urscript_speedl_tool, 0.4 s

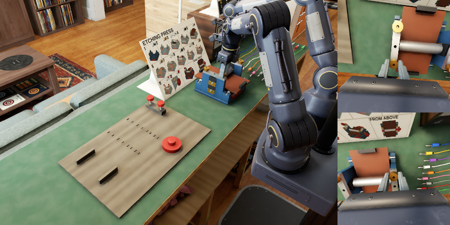R 293 619 1223, 1 100 0, 63 -1 77, 24. L 256 618 1034, -5 100 4, 63 0 78, 24. Base. Camera 773, 1 64 77, 100 -1 0

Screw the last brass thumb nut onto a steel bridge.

speedl(in_tool([0.000, -0.002, 0.005, 0.00, 0.00, 0.00]), a=5) # right
rq_move(254) # right
speedl(in_tool([-0.001, 0.002, 0.005, 0.00, 0.00, 0.00]), a=5) # left
rq_move(254) # left
set_base([0.000, 0.000, 0.000])
